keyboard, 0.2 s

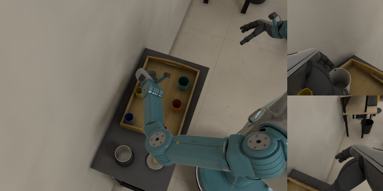R 370 1006 704, -78 62 -7, 26 42 87, 96, tips 15 -12 123, 21 106 124, 4 106 125. L -13 1198 628, 34 83 44, 79 0 -61, 35, tips 15 -12 124, 16 -80 125, 6 -44 70. Base. Camera 1284, -3 92 40, 100 4 0

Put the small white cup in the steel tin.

L> a4 r33 s11 q1 x15 middle 0 0 -2
